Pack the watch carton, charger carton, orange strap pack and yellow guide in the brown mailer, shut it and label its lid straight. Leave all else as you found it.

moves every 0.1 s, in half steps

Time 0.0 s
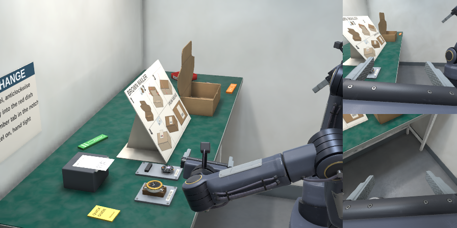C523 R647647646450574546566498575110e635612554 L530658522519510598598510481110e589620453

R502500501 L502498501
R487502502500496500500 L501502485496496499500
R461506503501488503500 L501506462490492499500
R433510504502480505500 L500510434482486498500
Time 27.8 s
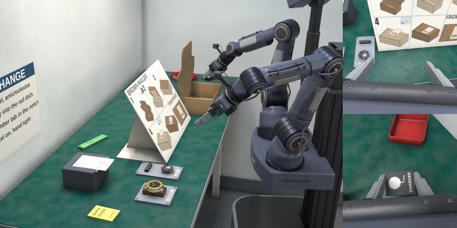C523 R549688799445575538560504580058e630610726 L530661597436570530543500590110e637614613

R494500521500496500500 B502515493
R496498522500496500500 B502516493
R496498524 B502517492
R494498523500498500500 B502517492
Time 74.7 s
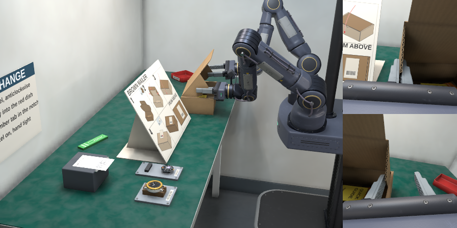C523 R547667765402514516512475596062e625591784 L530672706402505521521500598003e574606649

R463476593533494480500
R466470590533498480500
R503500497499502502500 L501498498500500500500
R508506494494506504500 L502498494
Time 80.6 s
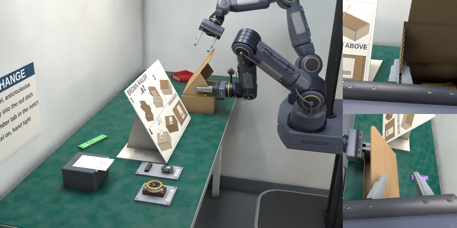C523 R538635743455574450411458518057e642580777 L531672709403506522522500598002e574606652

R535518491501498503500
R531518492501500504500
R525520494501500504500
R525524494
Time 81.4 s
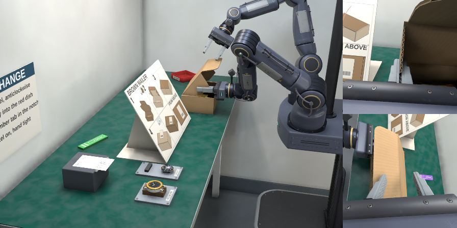C523 R548644741450571451414452517056e651578778 L531672709403503522522500597002e573607652

R507536498
R503538499
R498536499
R494532500500500494500
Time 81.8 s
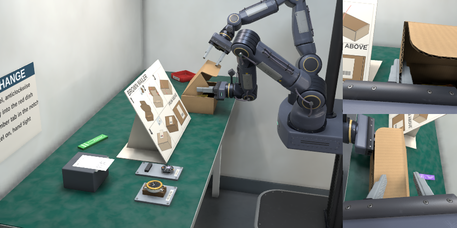C523 R548651742449571451415450517057e649579779 L531672709403504522522500597002e573607652

R489530502497500484500
R484526503496500475500e447518505
R482524502494498468500
R484520503494500464500
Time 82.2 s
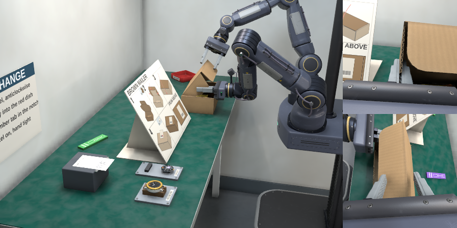C523 R545656742461576449408465517057e640582780 L531672709403505522522500598002e574606652

R483518505494500464500
R484516503494500464500
R486514503493500466500
R491510501494502468500
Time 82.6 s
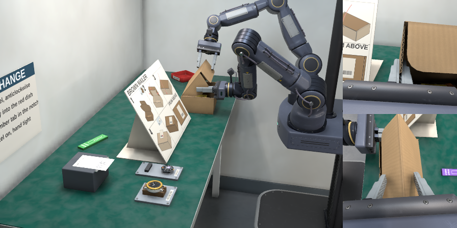C523 R542659743483582445402491518058e627588778 L530672708402506521521501598002e574606652

R494506500496502482500
hold
R498500499500500500500
R500500500500500500497
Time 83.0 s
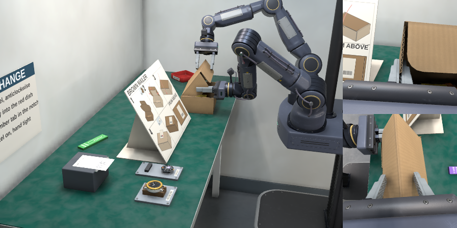C523 R541660743490582444402500519058e623590777 L530672708402506521521501598002e574606652

R498500499500500500509
hold
hold
R499500497500500500490
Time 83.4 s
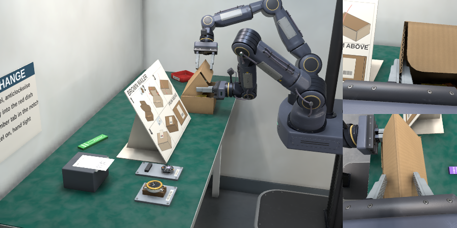C523 R541660743490582443402501518057e622590777 L530672708402506521521501598002e574606652

R499500497
hold
R499500497
hold
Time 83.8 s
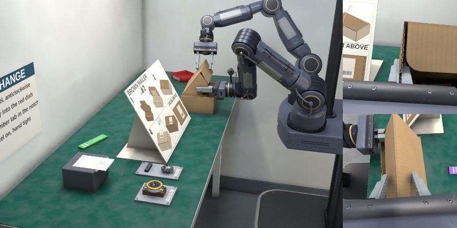C523 R540660743490582444402501518049e622590777 L530672708402505521521500598002e574606652

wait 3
L504498501502502501522
R501500496500500500503
hold
hold
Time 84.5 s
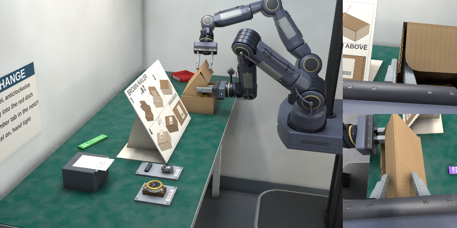C523 R541660743490582444402501518052e622590777 L531672709402505522522500598019e574606652

L503500499502502501500
hold
R499500497500500500497 L515502495
L540504489
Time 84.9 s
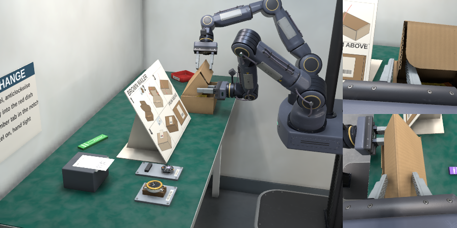C523 R541660743491582444402501518052e622590777 L533672708403505522522500597024e574607652

R501500498500500500509 L566506483
L584504479
R508506496502500507500 L579498469
R517514495503500520500 L553486458
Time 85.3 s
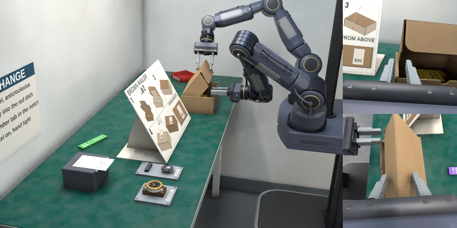C523 R541660742487582444402497518052e623590777 L548673703403505523523500597024e572609655

R521520495505500527500 L523474442
R523522495506500530500 L498468429
R521524495506500530500 L483466417496498499500e561436412
R521526495506500530500 L475466408488494498500e584424407
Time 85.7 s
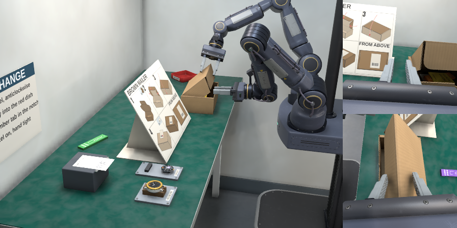C523 R545665742469579447405475518052e633585780 L548666688402506521522501598024e580599642

R519528494506500530500 L467468403480490495500e604426412
R517528495506500530500 L457474402476486496500e611434427
R516528497506500530500 L450474401472486494500e611444446
R514530497506500530500 L448476401470486494500e603456461
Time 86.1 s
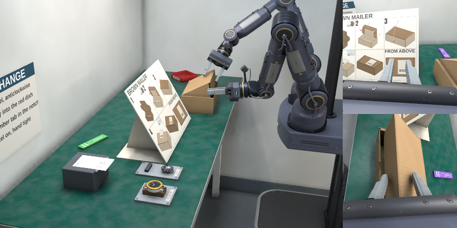C523 R548671741452572450413453516052e639584784 L538661667401513511513519597024e602585627

R511526500505502521500 L451476400469486493500
R506520502502502505500 L455480399469488493500
R504514501497502490500 L457480395468492495500
R504510501494500476500 L461486397468496495500
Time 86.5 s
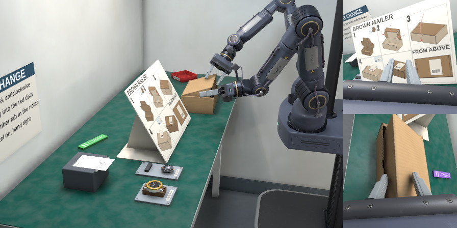C523 R550675740450571451414451517052e639586787 L529657645402518500507540591024e619580622

R506510502493500466500 L463488395466498494500
R506510500495502462500 L468488395465502496500
R506510500495502462500 L470490394467504497500
R508508501492500463500 L473494392467506497500
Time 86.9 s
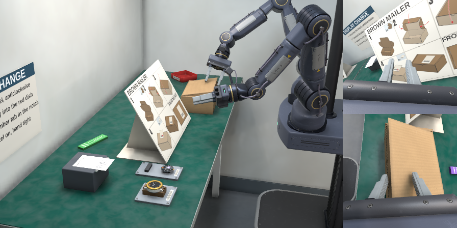C523 R551677740469579447405475519051e634586782 L522655623402521497511561578024e625579621

R508510501492500463500 L477494392465508496500
R506512500493500466500 L481496393465510498500
R506510500494500468500 L484498390467510499500
R504508499496500471500 L486502391468508499500
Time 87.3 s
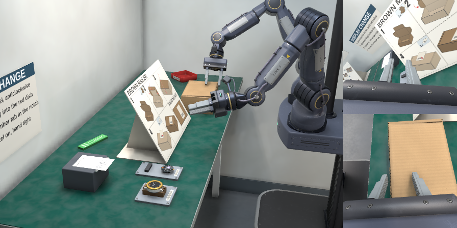C523 R552679740487582444402498519051e626589780 L518655599403523498517578560024e622581618

R502492501497502480500 L488502396470508502500
R500468500 L489502394470508502500
R491446501498510499500 L493504394471508503500
R477440500497522503500 L498504393473506505500
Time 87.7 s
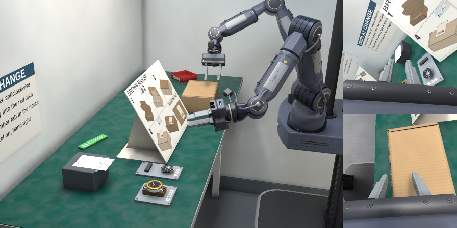C523 R550672740489581443403504524051e625588778 L516656576402522499519589541024e616586612

R465446502494530506500 L499506396473506505500
R461454503493532508500 L500508394473506505500
R463462502494532506500 L502510394474506508500
R463462502495532507500 L502510393476506508500
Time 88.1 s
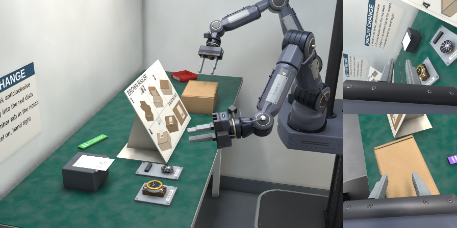C523 R542663740472578444411502546051e629586777 L516658554402517500517596521024e609595603

R469468504495528507500 L502508394476506506500
R475474504495522507500 L502508394475506506500
R486484503497514503500 L503508410476504506500
R495492502 L503506427481504506500
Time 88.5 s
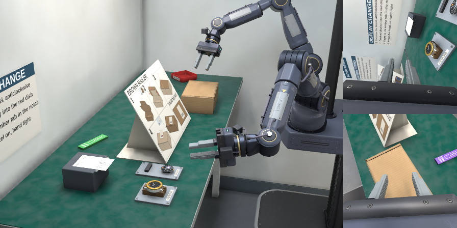C523 R537658740462576446418501558051e632584775 L516661533401514502514599504024e604609592

L502500454490502505500
L501498479495500502500
R504500501499500502500
hold
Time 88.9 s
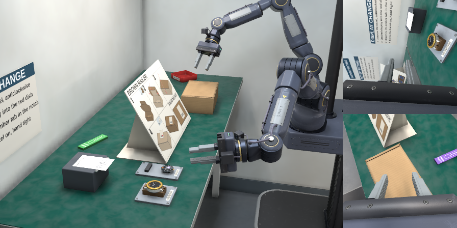C523 R537658741462575446419500558051e632584775 L516661528401513502513599500024e603615589

hold
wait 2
R501500503 L503496503
hold
hold
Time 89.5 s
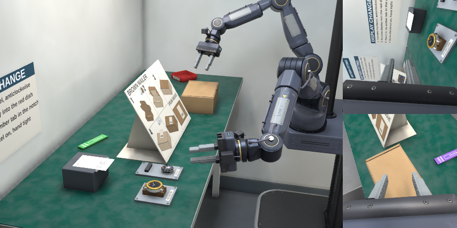C523 R537658741462575446419500558051e632584776 L516661528401513502513599500024e603614589

L504496501
hold
B500501499
B503507490
L502498501 B509519473
B515532456
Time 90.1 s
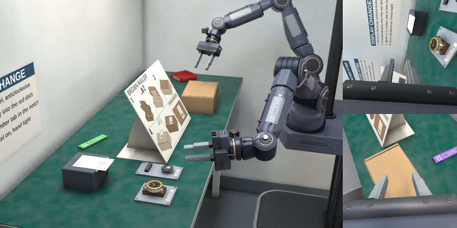C523 R536658743460575448421500561051e632584774 L509660531401513505513599499024e597614589

B520540444
B521542440
B519538445
B514530457
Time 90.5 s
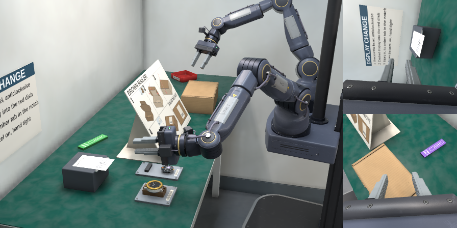C523 R532659749452575455432500573051e632584765 L470661546403513522513599498024e567614588

R508496503500500500500 B508517475
hold
R506498502
hold
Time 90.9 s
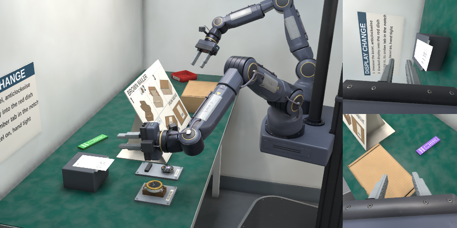C523 R533658752450575457435500576051e633584763 L461660551404513526512599497024e560614589

hold
hold
hold
hold
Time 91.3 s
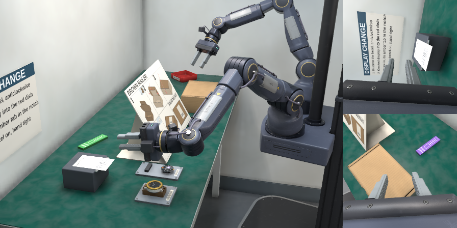C523 R532658752450576457435500576051e633584763 L461661551404513526513599497024e560614589

L505524498498500493500
L506554496495498485500
L499572497493498483500
L491574501495500485500
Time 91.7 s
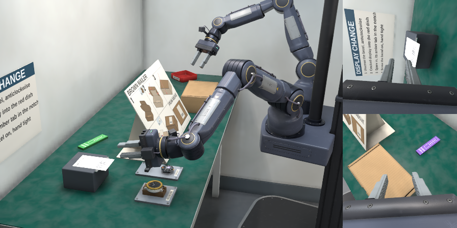C523 R532658752450575457435500576051e633584763 L461670550405522525521598495024e558617589

L480560503497500490500
L471542509
L468522512
L471512511
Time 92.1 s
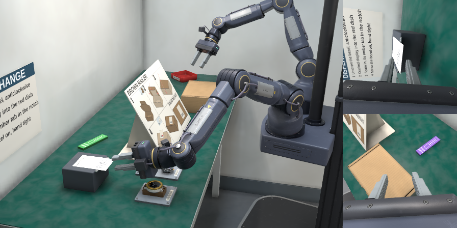C523 R532658752450575457435500576051e633584763 L455681552407526524525597493024e554625588

L471506509
L473502510
L483500507
hold
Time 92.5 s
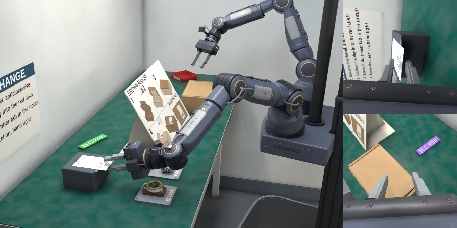C523 R532658752450575457435500576051e633584763 L450682553407526524525597493024e551629589

hold
hold
L502498501500500500476
hold
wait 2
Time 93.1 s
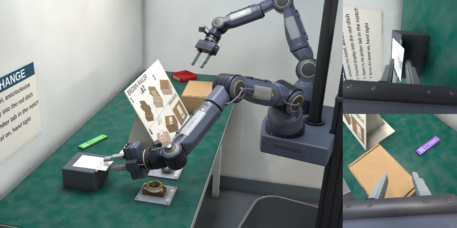C523 R532658752450575457435500576051e633584763 L450682553407526524525597493016e551629589

hold
hold
L511496498
L523476495
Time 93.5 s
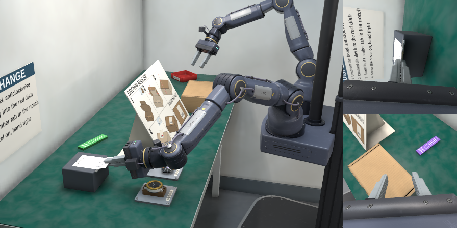C523 R532658752450576457435500576051e633584763 L449681553406525524524597494000e551628589

L537454492
L544438490
L549436488501500503500
L561436484502500505500
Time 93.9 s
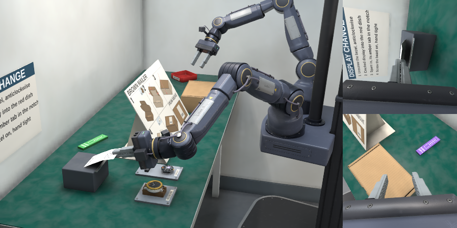C523 R532658752450575457435500576051e633584763 L458670551406525524524597494000e556618590

L568442482502500507500
L563452484500500506500
L541470491501500504500
L520486497
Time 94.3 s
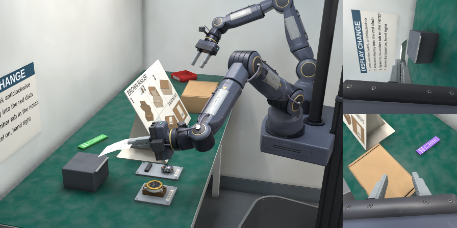C523 R532658752450575457435500576051e633584763 L470661548405521524520598495000e563609590

hold
L502498501
hold
B498497500
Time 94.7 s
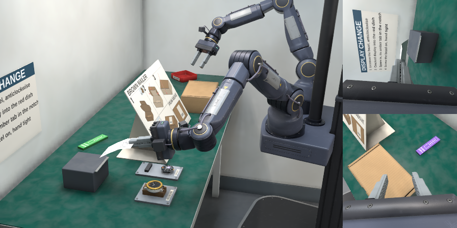C523 R532658752450575457435500576051e633584763 L470661548405521524520598495000e563609590

B491487500
B482474500
B474462500
B470457500
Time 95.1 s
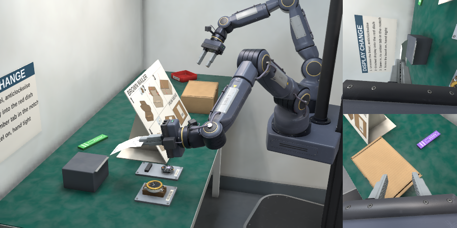C523 R543658758450576457435500576051e644584769 L481660553405521524520598495000e574608596

B471458500
B476464500
B482474500
B491488500
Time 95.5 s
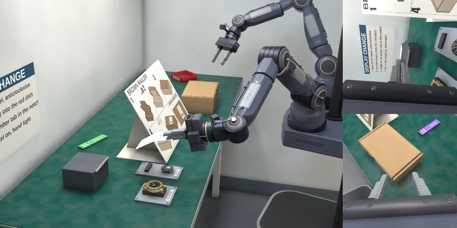C523 R560658766450575457435500576051e659584777 L498660562405521524520598495000e590609604

hold
hold
hold
hold
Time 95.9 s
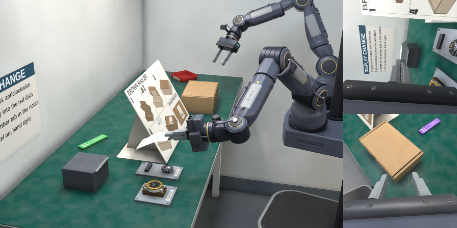C523 R560658766450576457435500576051e660584777 L498661562405521524520598495000e591609604

hold
hold
hold
R483498489500500500460 L519484519499502502500
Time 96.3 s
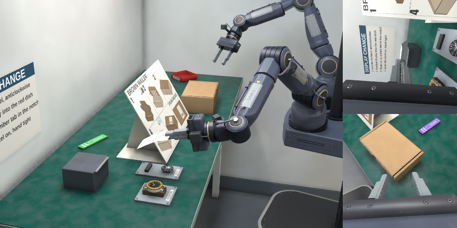C523 R560658766450576457435500576051e660584777 L498660562405521524520598495000e591609604

R459498479500500500460 L536470543
R436498466500500500460 L549460564499502504500
R422498462 L555458577498502506500
R416498455499498502500 L556458588500504506500
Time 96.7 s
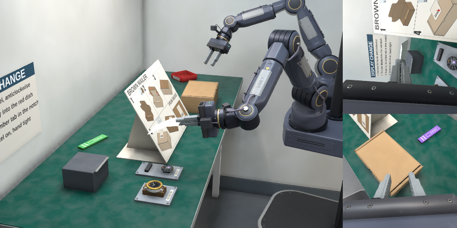C523 R545658758451576457435501576030e649588774 L508653576405518525517598494000e599596611

R420498456499498502463 L554462594
R436498464 L550470599503502503500
R456498476 L546474603505502504500
R477496487 L540480608507500505500
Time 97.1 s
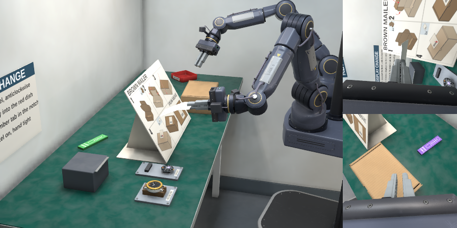C523 R532658751451576456434501575003e637594769 L517647597404514526514599496000e611584620

L536484608507500505500
R502498501 L530490606507498505500
L528492606509498505500
L527494608509498503500
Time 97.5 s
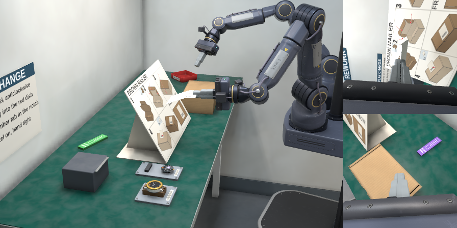C523 R532658751451575456434500575000e637595769 L523645620404509525510599502000e622578627

L527494608509498503500
L528496612509498503500
L527496608507498505500
L529498610507498505500
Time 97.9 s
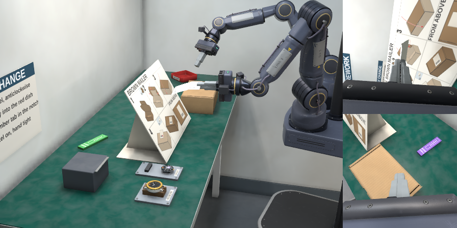C523 R532658751451575456434500575000e637595769 L528644643403505523507599508000e628576629

L529500610507498505500
L526504605
L525506607504500501500
L527508608504498501500
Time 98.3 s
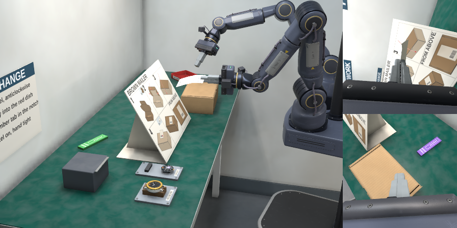C523 R532658751451575456434500575000e637595769 L532646666403503523505599512000e624577629

L528512606
L528516601498498499500
L527518603
L526520605498498499500
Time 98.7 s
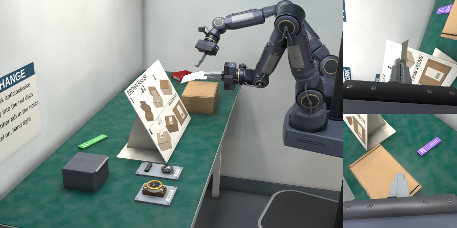C523 R532658751451575456434500575000e637595769 L538649688402503521506599511000e608581634

L526522605496498499500
L526526605494500498500e415538582
L526528601494500498500e428542589
L526532601492500497500e440544597
